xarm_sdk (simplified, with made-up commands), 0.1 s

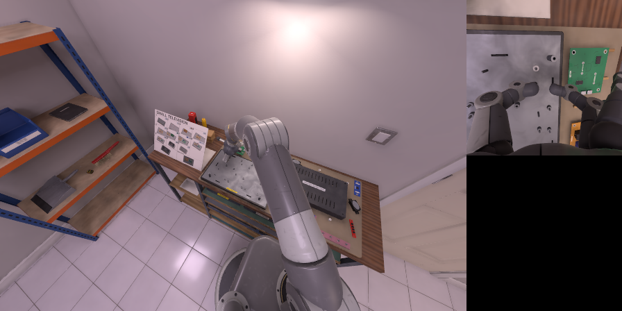R 564 510 924, 17 17 -97, 99 -6 16, 18, tips 0 -22 158, 30 125 157, 0 19 161, -30 125 157. Base. Head 28 52. Camera 6 192 1742, 54 29 -79, 47 -88 0
arm.set_servo_cartesian([564.2, 509.6, 923.6, 170.8, -10.4, 88.2])
arm.set_gripper_position(100)
arm.move_thumb(0.0, -21.8, 158.2)
arm.move_index(30.3, 124.5, 156.8)
arm.move_middle(0.0, 19.4, 160.5)
arm.move_ring(-30.3, 124.6, 156.8)
base.move(0.0, 0.0, 0.0)
head.move(27.9, 52.0)

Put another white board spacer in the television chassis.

arm.set_servo_cartesian([583.7, 456.3, 932.2, 171.2, -11.1, 82.5])
arm.move_thumb(0.0, -22.1, 158.1)
arm.move_index(30.3, 124.1, 157.4)
arm.move_middle(0.0, 19.6, 160.4)
arm.move_ring(-30.3, 124.2, 157.3)
head.move(27.8, 51.9)
